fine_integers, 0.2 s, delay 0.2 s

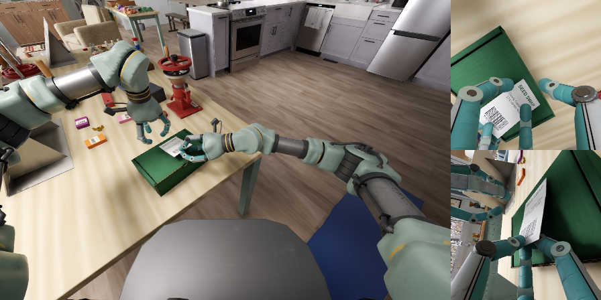R 489 141 883, 11 93 -34, -21 -32 -93, 0, tips 0 -9 145, 5 2 145, -5 2 146. L 533 247 919, 9 10 -99, 67 73 14, 40, tips 0 29 147, 24 -14 146, -24 -14 147. Base. Head 0 47. Camera 107 0 1300, 68 0 -73, 0 -100 0
48901,14110,88318,-19008,2766,388,0,0,-851,14528,525,217,14539,-478,216,14639,53272,24693,91942,11267,28740,1974,4035,0,2876,14680,2402,-1387,14644,-2416,-1421,14675,0,0,0,-17,8187

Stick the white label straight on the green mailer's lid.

48849,14159,88360,-19011,2754,385,2037,0,1058,13345,-1851,-1064,12562,2085,-1219,12474,56124,22054,88443,11234,28684,1993,4050,0,2874,14685,2444,-1408,14679,-2445,-1438,14684,-6,-1,-2,-15,8187
